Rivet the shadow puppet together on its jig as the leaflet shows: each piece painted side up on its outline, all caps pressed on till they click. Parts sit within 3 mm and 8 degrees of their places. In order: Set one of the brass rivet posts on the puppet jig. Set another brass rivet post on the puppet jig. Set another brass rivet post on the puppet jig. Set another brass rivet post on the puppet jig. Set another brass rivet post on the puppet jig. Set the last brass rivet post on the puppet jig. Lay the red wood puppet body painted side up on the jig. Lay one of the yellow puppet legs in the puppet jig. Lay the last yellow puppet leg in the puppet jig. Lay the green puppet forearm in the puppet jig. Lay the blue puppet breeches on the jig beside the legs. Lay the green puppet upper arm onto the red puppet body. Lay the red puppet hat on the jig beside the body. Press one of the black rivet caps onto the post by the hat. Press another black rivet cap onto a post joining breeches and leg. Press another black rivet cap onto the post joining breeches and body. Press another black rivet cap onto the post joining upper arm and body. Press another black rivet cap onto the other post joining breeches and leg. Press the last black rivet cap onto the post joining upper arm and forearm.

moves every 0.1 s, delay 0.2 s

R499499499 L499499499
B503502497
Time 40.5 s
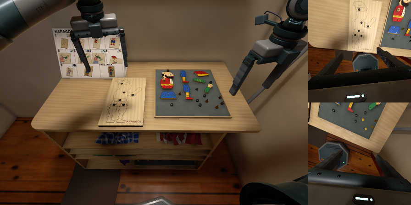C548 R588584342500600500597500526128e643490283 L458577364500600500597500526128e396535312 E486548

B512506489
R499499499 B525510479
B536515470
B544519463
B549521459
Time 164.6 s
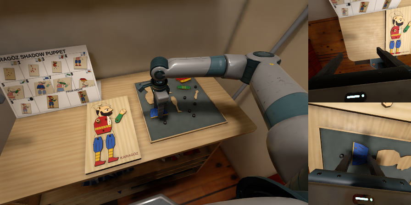C549 R508643360500600500471500596056e592569350 L372577313500600500596500528128e341535238 E484549

R501499500500500500490
hold
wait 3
R500491499
R500482499e501489502
R500473499e501483503
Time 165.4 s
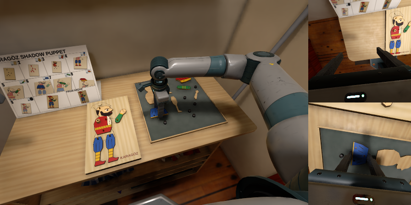C549 R508643360500600500471500596056e592568350 L372577313500600500596500528128e341535238 E484549

R500469499
R496473496
R490481493
R477489486
R464495480
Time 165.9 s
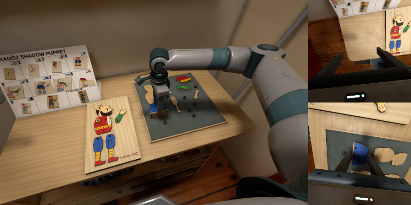C549 R507633359500600500471500596056e591562352 L372576313500600500596500528128e341535238 E484549

R451498474
R443499469
R438499466500500501500
R436499465e434504506
R436499465e433502503
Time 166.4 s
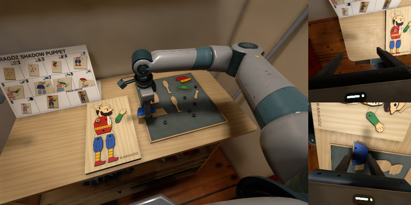C549 R488632349501600500471500596056e573564355 L372577313500600500596500528128e342535238 E484549

R436499465
R436499465
R437500465
R440504467
R446509470
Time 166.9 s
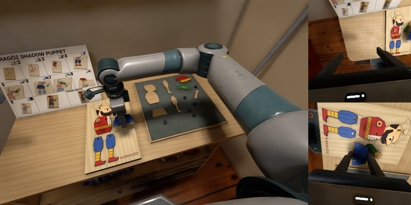C549 R463632336501600500471500596056e546565355 L372576313500600500596500528128e342534239 E484549

R458512476
R471512483
R484508491
hold
hold
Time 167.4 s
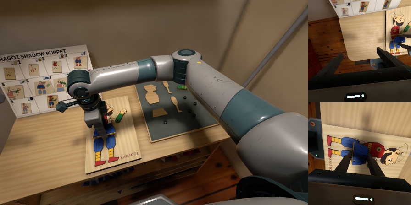C549 R447636327500600500471500596056e529568350 L372577314500600500596500528128e342534239 E484549

hold
hold
R501501499
R501503499500501500500
R502505499
R501505499
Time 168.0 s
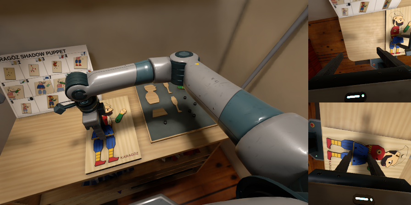C549 R446637327500600500471500596056e528569350 L372576314500600500596500528128e342534239 E484549

R501504499
R501504500
R501504500
R501505500
R501506499
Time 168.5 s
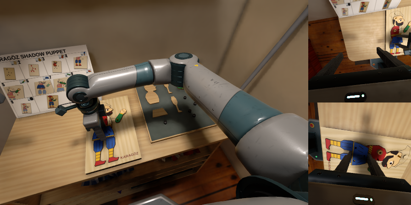C549 R446639327500600500472500596056e528570350 L372576314500600500596500528128e342534239 E484549

R501507499
R501505499
hold
hold
hold
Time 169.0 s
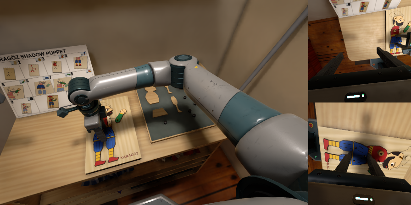C549 R446642327500600500472500596056e528572349 L372576314500600500596500528128e342534239 E484549

R501500499500500500514
R501500499500500500508
hold
hold
R501495499
R501489499
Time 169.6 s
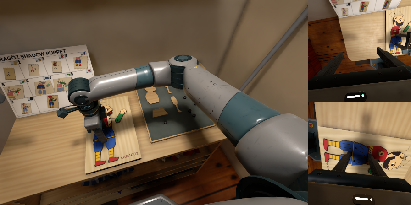C549 R446642327500600500472500596064e528572349 L372576314500600500596500528128e342534239 E484549

R501482500
R501477500
R501478500
hold
R502492499
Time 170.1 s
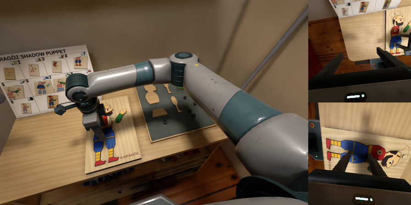C549 R446636327500600500472500596064e528568350 L372576314500600500596500528128e342534239 E484549

hold
hold
hold
R505497503500501500471
R511496508
R523494517500503500500e525494508
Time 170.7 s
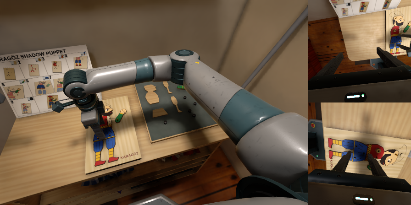C549 R447634327500600500472500596064e528567350 L372576314500600500596500528128e342534239 E484549

R534494525500504500500e535494510
R546494534500505500500e549493512
R553496539500505500500
R558497543500505500500
R559498544500506500500
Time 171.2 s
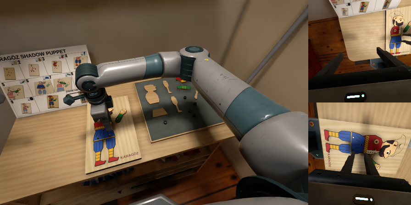C549 R457632336500600500476500597035e543565354 L372576314500600500596500528128e342534239 E484549

R560499544500506500500
R560499544500506500500
R560499544500505500500
R560499545500505500500e556495495
R560499545500505500500e551492494
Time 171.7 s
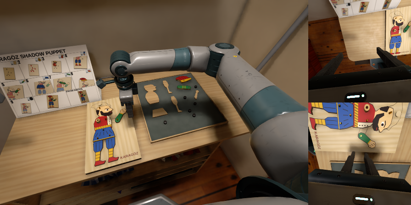C549 R480632353500600500484500599035e567564356 L372576313500600500596500528128e342534238 E484549

R560499545501506499500
R560499545501506499500
R560499545501505500500
R560499545500505500500
R561499545500505500500
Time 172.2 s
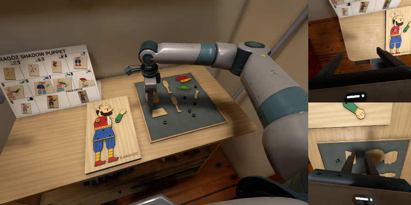C549 R502632371500600500491500600035e587562353 L372576313500600500596500528128e341535238 E484549

R561500545500506500500
R560500545501506500500
R560499545501506500500e526494490
R559499544501505500500
R556503541501505499500
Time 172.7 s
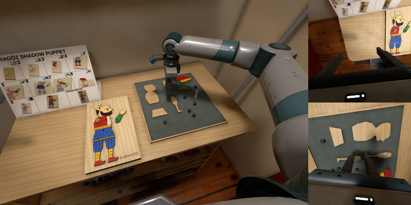C549 R525632389499600500498500600035e601561348 L372576313500600500596500528128e341535238 E484549

R551507537501505499500
R539510529501505499500
R528510520
R516507511
R508504505500501500500
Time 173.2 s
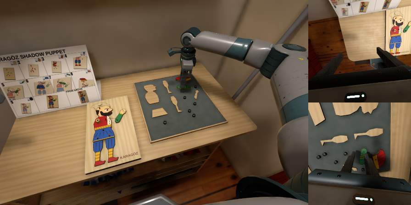C549 R544635405500600500505500600035e606561346 L372576313500600500596500528128e341535238 E484549

hold
hold
hold
hold
hold
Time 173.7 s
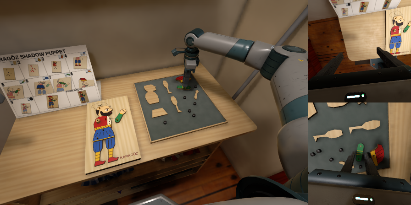C549 R547636407500600500507500600035e606561346 L372576313500600500596500528128e341535238 E484549

hold
hold
R500499499
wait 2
R500503499
R500508499
R500514499
R500516499501499500500
R500515499
R501512499
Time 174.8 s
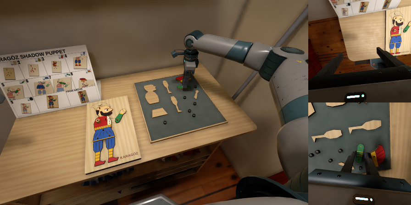C549 R547640407500600500506500600035e606563346 L372576313500600500596500528128e341535238 E484549

R501507499500500500500
hold
hold
hold
hold
